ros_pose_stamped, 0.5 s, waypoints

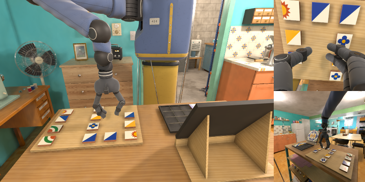R 649 -231 930, 0 1 -100, 25 -97 -1, 38, tips 0 -31 177, 15 30 178, -15 29 178. Camera 1231 0 1296, -91 -15 -39, -16 99 -2
pose: {position: {x: 0.6487, y: -0.2309, z: 0.9305}, orientation: {x: -0.992, y: -0.124, z: 0.000, w: 0.007}}
gripper: {position: 0.0382}
thumb: {thumb_x: 0.0000, thumb_y: -0.0312, thumb_z: 0.1765}
index: {index_x: 0.0152, index_y: 0.0299, index_z: 0.1783}
middle: {middle_x: -0.0152, middle_y: 0.0291, middle_z: 0.1778}

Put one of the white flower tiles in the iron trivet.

pose: {position: {x: 0.6882, y: -0.3083, z: 0.9169}, orientation: {x: -0.992, y: -0.123, z: -0.001, w: 0.003}}
gripper: {position: 0.0386}
thumb: {thumb_x: 0.0000, thumb_y: -0.0311, thumb_z: 0.1766}
middle: {middle_x: -0.0152, middle_y: 0.0287, middle_z: 0.1778}
